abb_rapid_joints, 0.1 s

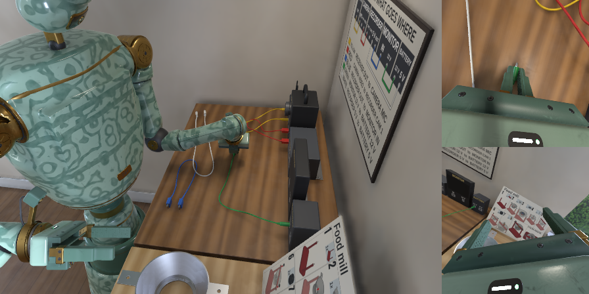R joints -14 39 24 143 -126 46 -60, 418 -272 1167, 87 49 -9, 44 -65 62, 110. L joints 11 -7 15 108 18 -145 140, 338 387 867, -19 45 -87, 93 38 0, 11. Torso joints 393. Base. Camera 744 -469 1632, -38 69 -62, 89 46 -3
T_ROB_R: MoveAbsJ [-14.5,38.9,23.7,143.1,-126.3,46.0,-60.1], vmax, fine, tool0;
T_ROB_R: g_MoveTo 110.0;
T_ROB_L: MoveAbsJ [10.9,-6.9,15.3,108.2,17.6,-145.2,140.1], vmax, fine, tool0;
T_ROB_L: g_MoveTo 10.6;
Set_torso [393.1];
Set_base [0.0,0.0,0.0];

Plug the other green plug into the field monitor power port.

T_ROB_L: MoveAbsJ [11.5,-7.5,15.8,108.8,17.3,-146.2,139.7], vmax, fine, tool0;
T_ROB_L: g_MoveTo 0.0;
Set_base [0.2,0.0,0.0];
